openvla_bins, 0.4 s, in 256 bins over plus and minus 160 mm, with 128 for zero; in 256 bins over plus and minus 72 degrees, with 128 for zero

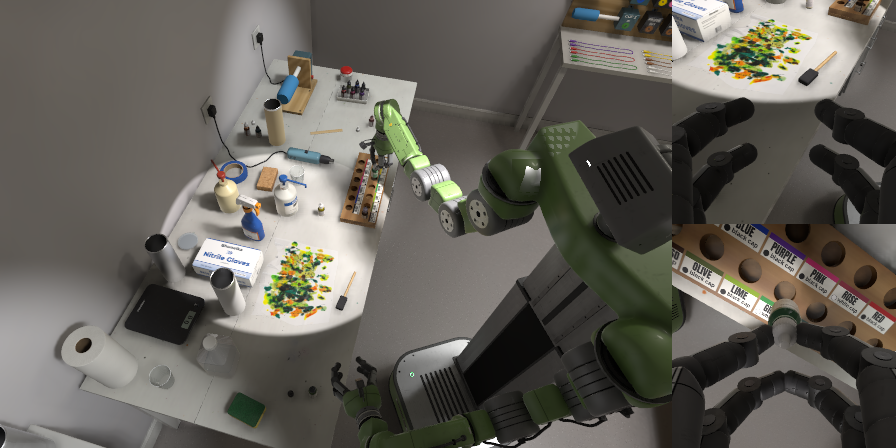R 169 -229 1599, -1 58 82, -33 -77 54, 10, tips 18 -12 146, 18 14 146, -18 5 142, -18 -5 142. L 37 391 1124, -24 -43 87, 96 -22 17, 41, tips 19 28 146, 18 -28 147, -18 -28 147, -18 28 147. Base. Camera 1328, 1 -58 -82

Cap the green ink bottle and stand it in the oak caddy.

125 147 156 127 123 121 1 128 128 129 127 128 127 128 128 128 128 128 128 128 128 128 128 128 128 82 128 128 128 128 128 128 128 128 128 128 128 128 128 128 128
